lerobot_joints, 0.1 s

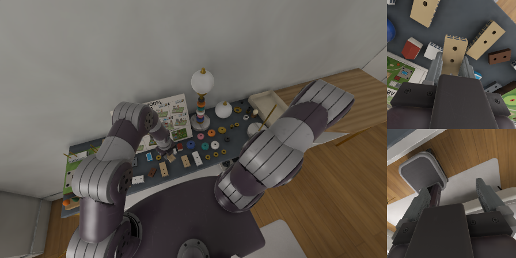R joints 69 8 55 118 -15 -1 -39, 139 -388 140, 1 -1 -100, -26 -97 1, 94. L joints -30 48 28 89 0 14 -127, 395 -6 68, 1 0 -100, -38 93 -1, 35. Torso joints 771. Base. Camera 8 -23 874, 52 -19 -83, -34 -94 0
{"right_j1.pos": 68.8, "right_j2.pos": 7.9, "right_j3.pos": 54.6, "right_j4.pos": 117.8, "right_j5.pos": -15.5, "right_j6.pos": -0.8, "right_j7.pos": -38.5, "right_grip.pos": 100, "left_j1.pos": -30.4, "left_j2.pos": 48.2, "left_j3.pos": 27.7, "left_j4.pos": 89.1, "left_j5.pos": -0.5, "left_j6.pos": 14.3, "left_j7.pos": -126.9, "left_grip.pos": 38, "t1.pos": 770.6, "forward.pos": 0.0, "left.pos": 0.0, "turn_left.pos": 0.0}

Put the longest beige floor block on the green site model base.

{"right_j1.pos": 69.0, "right_j2.pos": 8.4, "right_j3.pos": 54.1, "right_j4.pos": 117.9, "right_j5.pos": -15.6, "right_j6.pos": -0.9, "right_j7.pos": -38.5, "right_grip.pos": 100, "left_j1.pos": -30.5, "left_j2.pos": 48.2, "left_j3.pos": 27.7, "left_j4.pos": 89.1, "left_j5.pos": -0.8, "left_j6.pos": 14.4, "left_j7.pos": -126.4, "left_grip.pos": 0, "t1.pos": 770.6, "forward.pos": -0.1, "left.pos": 35.7, "turn_left.pos": -0.1}
